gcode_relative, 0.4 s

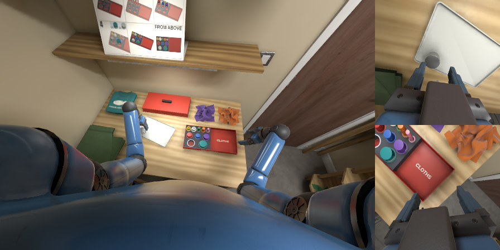R 480 -309 128, 25 35 -91, 82 -57 0, 94. L 483 389 76, 0 0 -100, 0 -100 0, 59. Base. Camera 97 9 856, 50 7 -86, 14 -99 0

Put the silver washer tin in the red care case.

T2 G91 G1 X1.4 Y13.2 Z-7.6
